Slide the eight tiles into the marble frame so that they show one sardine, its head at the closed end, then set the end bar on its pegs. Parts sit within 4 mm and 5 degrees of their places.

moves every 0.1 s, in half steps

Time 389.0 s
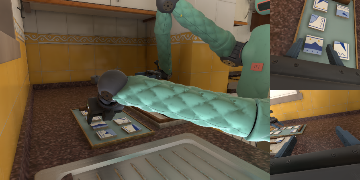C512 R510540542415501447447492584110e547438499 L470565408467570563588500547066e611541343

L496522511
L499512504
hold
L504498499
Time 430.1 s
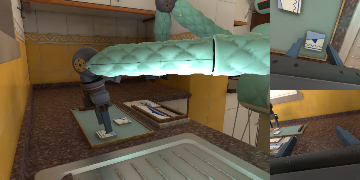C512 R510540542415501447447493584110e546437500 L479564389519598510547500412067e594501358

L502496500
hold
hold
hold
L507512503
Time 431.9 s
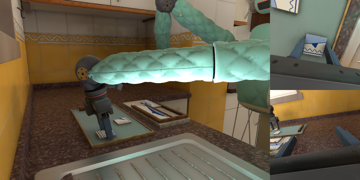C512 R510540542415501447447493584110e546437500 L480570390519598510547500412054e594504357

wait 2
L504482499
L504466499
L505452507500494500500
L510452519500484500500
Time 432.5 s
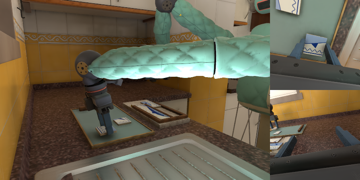C512 R510540542415501447447493584110e546437500 L480565390519598510548500412054e595502357

L516456544500464502500
L523466567500442502500
L525480579502430500500
L528488586502424500500
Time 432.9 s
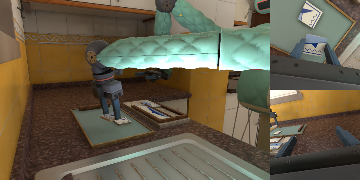C512 R510540542415501447447493584110e546437500 L484558403513598515577500436054e597499353

L529494590502422500500e500504498
L529494590502420500500e500494500
Re500500500 L528496586502424500500e497496505
L528496586500424500500
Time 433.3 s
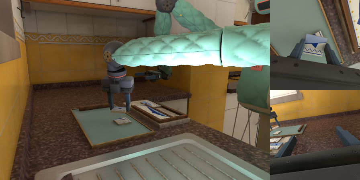C512 R510540542415501447447493584110e546437500 L489558422503598521599500487054e600496350

L526496585500424500500
L526498585502424500500
L528496584502424500500
L528494584500424500500
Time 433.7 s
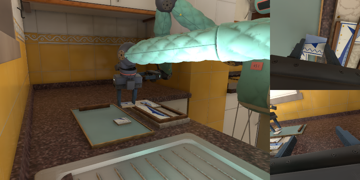C512 R510540542415501447447493584110e546436501 L494558440491598519591500541054e599492352

L528496582500424500500
L528496582500426500500
L527494580500426500500e471470554
L528496582500424500500e469470563
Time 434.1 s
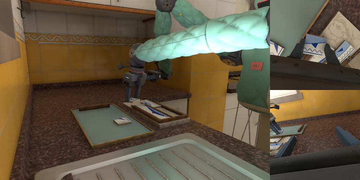C512 R510540542415501447447493584110e546436501 L499558458483598512557500582054e594484360

L528498584500422500500e466472571
L529502582500424500500e465482576
L530504584500424500500e465484584
L532508586500422500500
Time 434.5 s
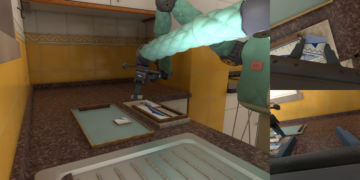C512 R510540542415501447447493584110e546436500 L504559476480598501504500600054e588476375

L529512582500424502500
L526516574500430502500
L519516549500452500500
L511510526500474500500
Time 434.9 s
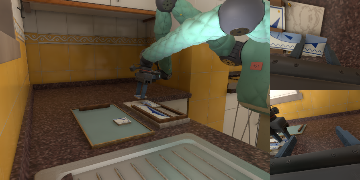C512 R510540542415501447447493584110e547436500 L509563491481598491458500591054e582474391

L505504507502490500500
hold
L504496499
hold
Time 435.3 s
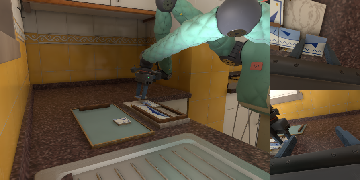C512 R510540542415501447447492584110e547436500 L509564492482598491454500589054e582475392

hold
hold
L503510495
L503520493
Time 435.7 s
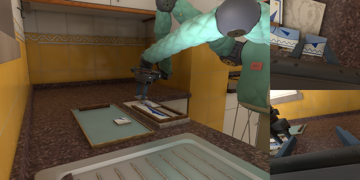C512 R510540542415501447447493584110e547436500 L510564492482598491454500589054e582476393

L503520493
L503510493500500500510
L504502497500500500506
L504500497
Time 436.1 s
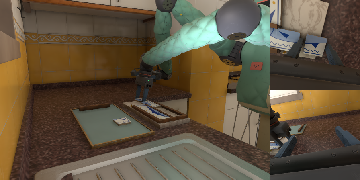C512 R510540542415501447447493584110e547436500 L509568491482598491454500589064e582477392

hold
L504498497
L508496488
L516494475
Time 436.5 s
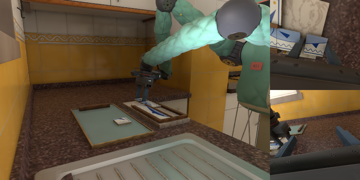C512 R510540542415501447447493584110e547436500 L510568491482598491454500589059e582477391

L523494457
L529496448
L530496444
L531496446e517494458
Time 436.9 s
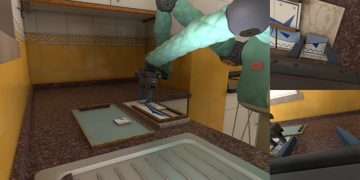C512 R510540542415501447447492584110e547436500 L514567482482598491454500589060e586476381

L531496446e518496456
L529496450
L521498461
L514498475
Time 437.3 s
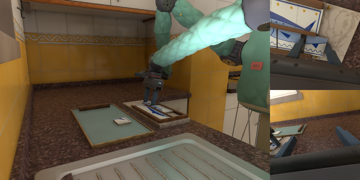C512 R510540542415501447447492584110e546436500 L520567471482598491454499589060e590473372

hold
hold
hold
L502482502
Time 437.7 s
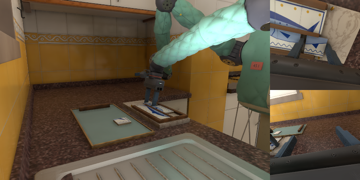C512 R510540542415501447447493584110e546436500 L521567470482598491454500589060e591473371

L500466502
L497460496498504502500
L493464485497514505506
L481468461496532511500
